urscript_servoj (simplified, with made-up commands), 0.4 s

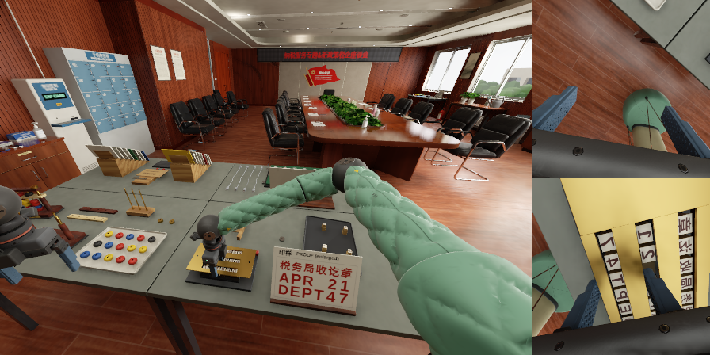R joints 86 25 -110 107 -101 70 19, 663 27 64, 0 0 -100, 91 -41 0, 56. L joints 104 78 -104 125 -88 88 -133, 593 432 293, 0 0 -100, 0 -100 0, 110. Torso joints 747. Camera 151 -21 733, 84 -25 -48, -28 -96 1
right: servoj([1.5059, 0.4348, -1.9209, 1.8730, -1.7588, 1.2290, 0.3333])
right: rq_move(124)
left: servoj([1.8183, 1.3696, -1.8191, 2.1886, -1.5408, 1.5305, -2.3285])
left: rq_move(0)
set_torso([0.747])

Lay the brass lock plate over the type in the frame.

right: servoj([1.5020, 0.4319, -1.9262, 1.8707, -1.7722, 1.2287, 0.3393])
right: rq_move(148)
